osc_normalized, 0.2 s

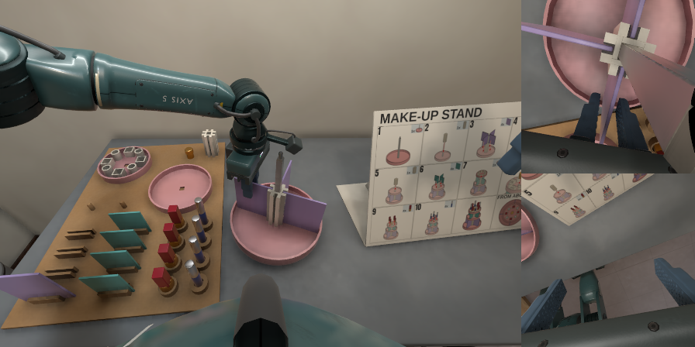R 302 -351 319, -1 -1 -100, -16 -99 1, 110. L 461 23 106, 0 1 -100, -93 36 0, 21. Base. Camera 111 0 499, 71 0 -70, 0 -100 0

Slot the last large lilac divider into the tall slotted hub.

[0.000, 0.000, 0.000, 0.000, 0.000, 0.000, -1.00, 0.000, 0.000, 0.000, 0.000, 0.000, 0.000, 0.61, 0.000, 0.000, 0.000]
